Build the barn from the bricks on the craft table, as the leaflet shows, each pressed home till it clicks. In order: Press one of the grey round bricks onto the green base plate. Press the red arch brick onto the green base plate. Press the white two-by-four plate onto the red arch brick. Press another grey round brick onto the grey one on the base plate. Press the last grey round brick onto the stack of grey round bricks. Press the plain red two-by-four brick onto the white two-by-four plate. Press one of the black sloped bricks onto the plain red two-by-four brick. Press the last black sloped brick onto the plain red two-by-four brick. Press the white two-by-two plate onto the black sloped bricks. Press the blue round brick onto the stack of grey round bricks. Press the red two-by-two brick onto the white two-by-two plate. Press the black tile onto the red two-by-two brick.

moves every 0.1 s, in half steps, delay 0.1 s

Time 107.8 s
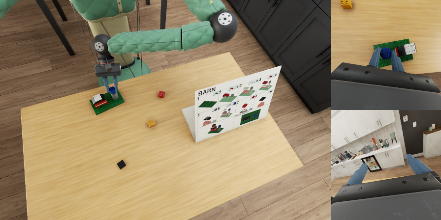C566 R401547299553507415415514449110e294639351 L442696358507582443401500487031e560623397

L501510504
L501514504
L501522504
L502524503
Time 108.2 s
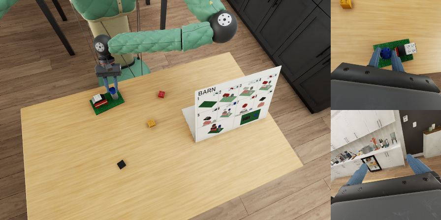C566 R401547299553507415415514449110e294639351 L442697358507581442401500487031e560625397

L501516502
L501508502e499500498
L501500502e501492497
L501498502e499496498
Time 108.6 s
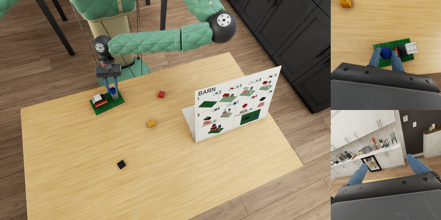C566 R401547299553507415415514449110e294640351 L442697358507581442401500487031e560624397

L501498502503500501500
hold
hold
L501498504500500500514
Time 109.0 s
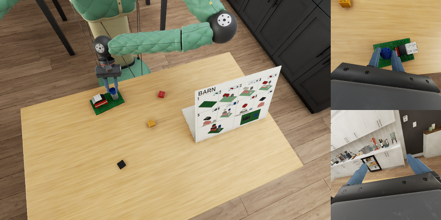C566 R401547299553507415415514449110e294639351 L442697358507582443401500487031e560624397

hold
hold
L501496502
hold
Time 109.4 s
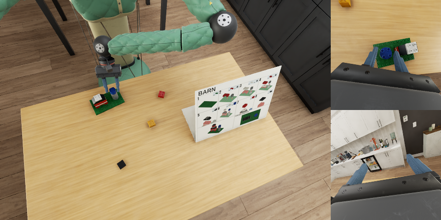C566 R401547299553507415415514449110e294639351 L442697358507582443401500487045e560624397

hold
L499494503
L499484503
L505472504
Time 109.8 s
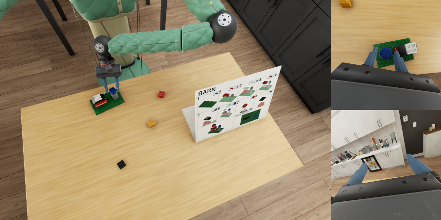C566 R401547299553507415415514449110e294639351 L442696358507582443401500487045e560623397

L524462508500504500500
L548458512503508501509e553460537
L575472516504512499500e577458560
L591490519504514499500e593468580
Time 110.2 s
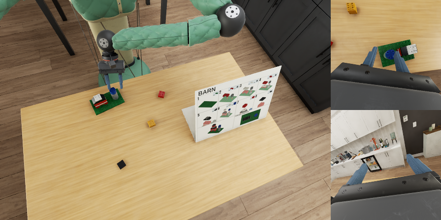C566 R401547299553507415415514449110e294639351 L451689360504583444400500492054e570616404

L600506521506516501500e594476594
L600510521506516501500e588478598
L600514521504518499500e581482602
L600514521504518499500e579476606
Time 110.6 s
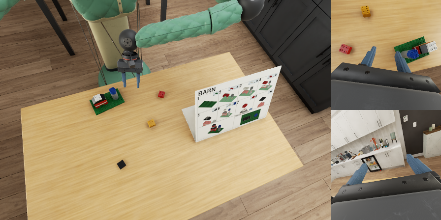C566 R402547299553507415415514449110e294639351 L471691363498585447400500504054e589611423

L600520521504518499500e572476606
L597520520504516499500e558482600
L597522518504514499500e552484598
L592526517504514499500e540488586
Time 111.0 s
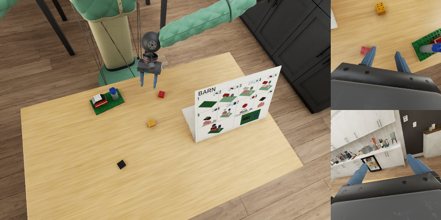C566 R402547299553507415415514449110e294639351 L494697367491586450401500517054e603607445

L574528511504510499500e530490564
L555524507502508499500e515498541
L531522504e509506521
L516518502500502500500e501510504
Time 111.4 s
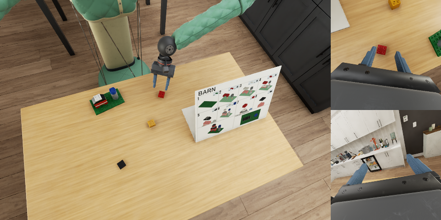C566 R401547299553507415415514449110e293639351 L504702367489587452402500522054e608606456

L503512501
L500504500
hold
hold
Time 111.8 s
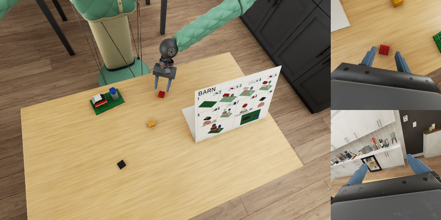C566 R402547299553507415415514449110e294640351 L504703367489587452402500522054e608607456

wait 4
L499500503
hold
L501498502
hold
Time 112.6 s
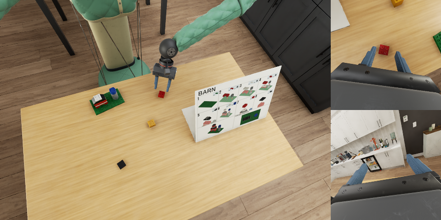C566 R401547299553507415415514449110e294640351 L504703367489587452402500522054e607607456

L501500502
L502514499
L503530493
L502542492e491524479
L500542493500502500490e491522479
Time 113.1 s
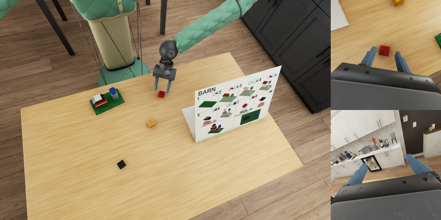C566 R401547299553507415415514449110e294640351 L504708366489587452402500522054e607610454

L499528496e491518482
L500514500500500500500e496512491
L501502502e497502492
hold
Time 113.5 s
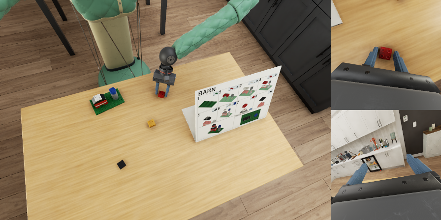C566 R401547299553507415415514449110e294640351 L504713365489587453403500523044e606613453

hold
L499498503500500500476
hold
hold
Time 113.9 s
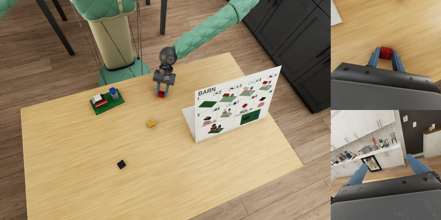C566 R401547299553507415415514449110e294640351 L504714365489587453403500523031e606612453

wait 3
L500484500
L495470496500498500500
L474456481500492500500
L448452467500484500500e467494428
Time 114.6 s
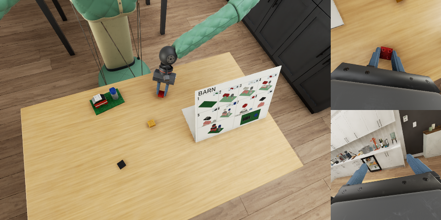C566 R402547299553507415415514449110e294640351 L502709363490587452402500520031e605611451

L424452456500478500500e451498399
L410454454500474500500e440502386
L405460457500470500500e428514382
L400460460498468501500e421512382
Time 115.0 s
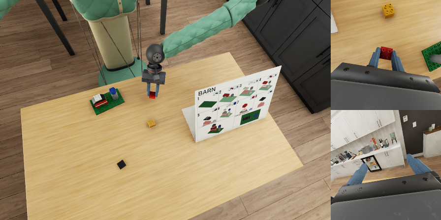C566 R401547299553507415415514449110e294640351 L487701355497587452400500505031e593611429

L401466469497470499500e415516388
L397466474499470498500e405514387
L395468478500468500500e402516394
L393468482500468500500e397516400
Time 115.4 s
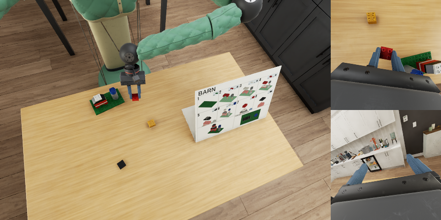C566 R401547299553507415415514449110e294639351 L466694348508587452401500483031e574613407

L393472489500470500500e389520407
L393474493500470500500e388522416
L395478499498472501500e387526426
L401482505498474501500e395524437
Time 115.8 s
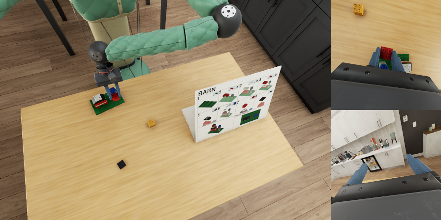C566 R401547299553507415415514449110e294639351 L440689346520587456409500459031e551617390

L416492510498480501500e405522450
L434502512500486500500
L461510509500492500500
L482512505
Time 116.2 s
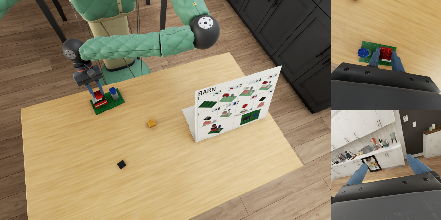C566 R401547299553507415415514449110e295639350 L427689348524587458413500450031e536620383

L495508503
L501502504
L501500504500500500500
hold
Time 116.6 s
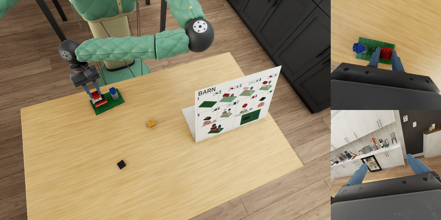C566 R402547299553507415415514449110e294639351 L426690348525587458414500449031e535622382

hold
hold
hold
hold
hold
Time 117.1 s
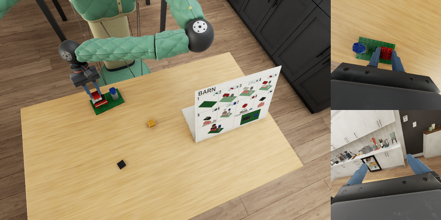C566 R401547299553507415415514449110e294639351 L425691348525587458414500449031e535622382

L499504503
L501510504
L501510504
L502508503
L501508502
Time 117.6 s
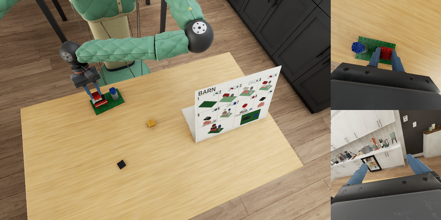C566 R401547299553507415415514449110e294639351 L425693348525587458414500449031e535623383

L501510502
L499512503
L499518503
L499518503
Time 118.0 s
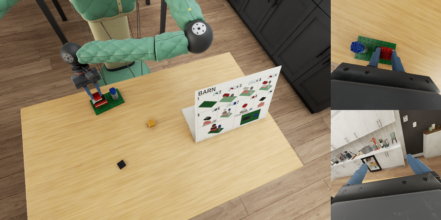C566 R402547299553507415415514449110e294639351 L425694348525587458414500449031e535624383

hold
L501508502
L501500502
hold
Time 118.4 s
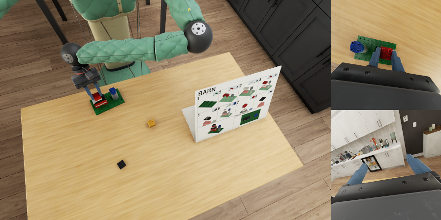C566 R401547299553507415415514449110e294639351 L425694348525587457414500449031e535624383

hold
L501498504
hold
L501498504500500500514
